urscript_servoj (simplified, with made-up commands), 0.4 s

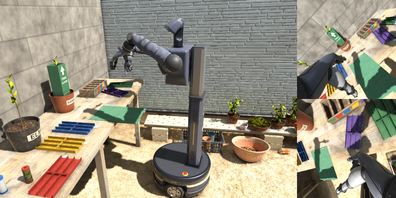R joints 82 31 -70 97 -74 76 -69, 476 33 237, -48 81 -35, 47 -10 -88, 65, tips 15 -8 124, 15 100 125, 6 43 74, -10 40 66, -22 39 60. L joints 62 120 -27 127 113 -76 21, 319 411 351, 0 0 -100, -100 0 0, 96, tips 15 12 123, 21 -106 124, 4 -106 125, -13 -107 122, -28 -104 102. Torso joints 689. Base. Camera -357 1581 688, 36 -85 -39, -93 -37 -4
right: servoj([1.4353, 0.5475, -1.2275, 1.6937, -1.2885, 1.3322, -1.2119])
right: rq_move(82)
right: set_thumb([0.015, -0.008, 0.124])
right: set_index([0.015, 0.100, 0.125])
right: set_middle([0.006, 0.043, 0.074])
right: set_ring([-0.010, 0.040, 0.066])
right: set_little([-0.022, 0.039, 0.060])
left: servoj([1.0886, 2.0862, -0.4689, 2.2162, 1.9648, -1.3213, 0.3648])
left: rq_move(0)
left: set_thumb([0.015, 0.012, 0.123])
left: set_index([0.021, -0.106, 0.124])
left: set_middle([0.004, -0.106, 0.125])
left: set_ring([-0.013, -0.107, 0.122])
left: set_little([-0.028, -0.104, 0.102])
set_torso([0.689])
set_base([0.000, 0.000, 0.0000])

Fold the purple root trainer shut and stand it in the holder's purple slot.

right: servoj([1.1269, 0.7034, -1.1094, 1.7127, -1.0668, 1.0524, -1.0818])
right: set_index([0.015, 0.102, 0.125])
right: set_ring([-0.010, 0.040, 0.067])
right: set_little([-0.021, 0.039, 0.059])
set_base([0.000, 0.000, -0.0001])
